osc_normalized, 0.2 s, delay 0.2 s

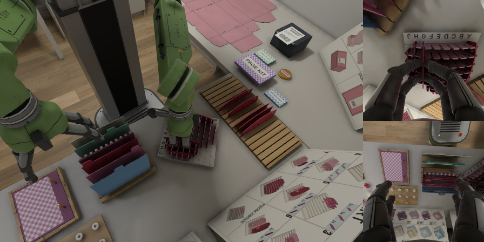R 453 -324 230, 0 0 -100, 0 100 0, 126, tips 18 -74 147, 18 74 147, -18 74 147, -18 -74 147. L 529 -52 68, 8 4 -100, -63 78 -2, 0, tips 18 5 146, 18 -7 146, -18 -6 146, -18 5 146. Base. Camera 737 -251 654, -38 35 -86, 62 78 4

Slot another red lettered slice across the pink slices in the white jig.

[0.000, 0.000, 0.000, 0.000, 0.000, 0.000, -1.00, 0.000, 0.000, 0.000, 0.000, 0.000, 0.000, 0.000, 0.000, 0.000, 0.000, 0.000, 0.000, 0.000, 0.000, 0.000, 0.000, 0.000, 0.000, 1.00, 0.000, 0.000, 0.000, 0.000, 0.000, 0.000, 0.000, 0.000, 0.000, 0.000, 0.000, 0.000, 0.000, 0.000, 0.000]
